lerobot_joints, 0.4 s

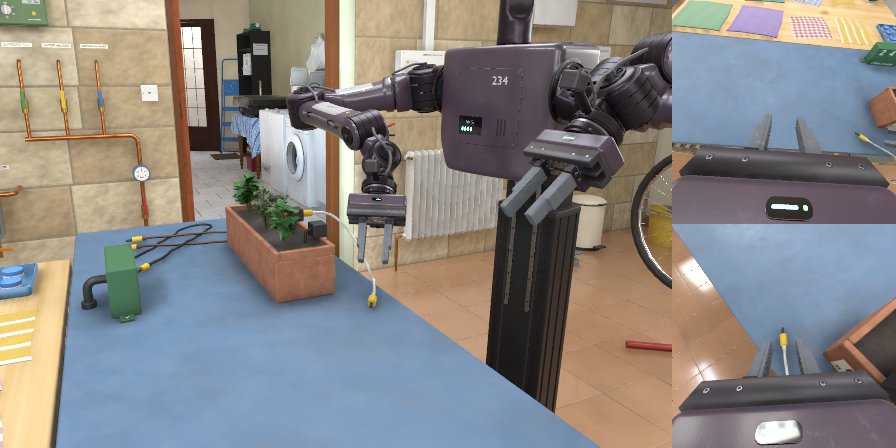R joints 79 41 -94 123 -47 -35 -67, 455 10 903, 48 43 -76, 67 -74 0, 34. L joints 147 104 -128 131 -63 -11 -77, 493 333 1060, 74 -19 -65, -25 -97 0, 34. Torso joints 697. Base. Camera 1086 699 1222, -60 -76 -27, -79 62 0
{"right_j1.pos": 78.7, "right_j2.pos": 41.2, "right_j3.pos": -93.8, "right_j4.pos": 123.1, "right_j5.pos": -47.4, "right_j6.pos": -35.3, "right_j7.pos": -66.9, "right_grip.pos": 31, "left_j1.pos": 147.1, "left_j2.pos": 103.7, "left_j3.pos": -128.3, "left_j4.pos": 130.6, "left_j5.pos": -62.9, "left_j6.pos": -10.6, "left_j7.pos": -77.4, "left_grip.pos": 31, "t1.pos": 696.6, "forward.pos": 0.0, "left.pos": 0.0, "turn_left.pos": 0.0}

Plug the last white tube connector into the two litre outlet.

{"right_j1.pos": 76.6, "right_j2.pos": 40.5, "right_j3.pos": -95.3, "right_j4.pos": 121.1, "right_j5.pos": -43.7, "right_j6.pos": -36.6, "right_j7.pos": -70.3, "right_grip.pos": 31, "left_j1.pos": 147.1, "left_j2.pos": 103.7, "left_j3.pos": -128.3, "left_j4.pos": 130.6, "left_j5.pos": -62.9, "left_j6.pos": -10.7, "left_j7.pos": -77.4, "left_grip.pos": 31, "t1.pos": 696.6, "forward.pos": 0.0, "left.pos": 0.0, "turn_left.pos": 0.0}
